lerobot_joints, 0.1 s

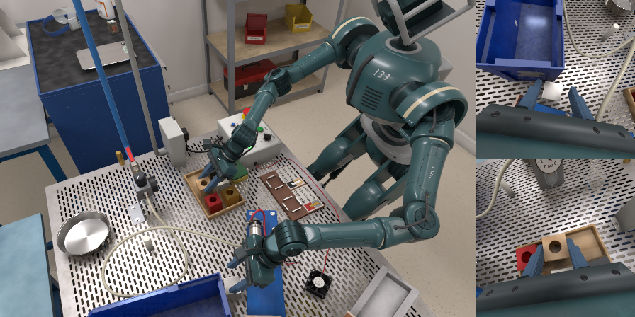R joints 71 -6 -75 49 -146 63 52, 667 73 62, 63 9 -77, 15 -99 0, 43. L joints 63 51 -54 66 -111 59 0, 663 414 94, 59 -9 -80, -16 -99 0, 53. Torso joints 330. Base. Camera 747 744 892, -19 -66 -73, -96 27 1
{"right_j1.pos": 71.0, "right_j2.pos": -6.2, "right_j3.pos": -75.2, "right_j4.pos": 49.5, "right_j5.pos": -145.7, "right_j6.pos": 62.9, "right_j7.pos": 51.9, "right_grip.pos": 39, "left_j1.pos": 62.9, "left_j2.pos": 50.8, "left_j3.pos": -54.3, "left_j4.pos": 65.7, "left_j5.pos": -111.0, "left_j6.pos": 58.8, "left_j7.pos": -0.5, "left_grip.pos": 48, "t1.pos": 329.8, "forward.pos": 0.0, "left.pos": 0.0, "turn_left.pos": 0.0}

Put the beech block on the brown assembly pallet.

{"right_j1.pos": 74.4, "right_j2.pos": -4.8, "right_j3.pos": -74.2, "right_j4.pos": 53.9, "right_j5.pos": -143.2, "right_j6.pos": 67.8, "right_j7.pos": 52.1, "right_grip.pos": 30, "left_j1.pos": 62.9, "left_j2.pos": 50.8, "left_j3.pos": -54.3, "left_j4.pos": 65.8, "left_j5.pos": -111.0, "left_j6.pos": 58.8, "left_j7.pos": -0.5, "left_grip.pos": 48, "t1.pos": 330.0, "forward.pos": 0.0, "left.pos": 0.0, "turn_left.pos": 0.0}
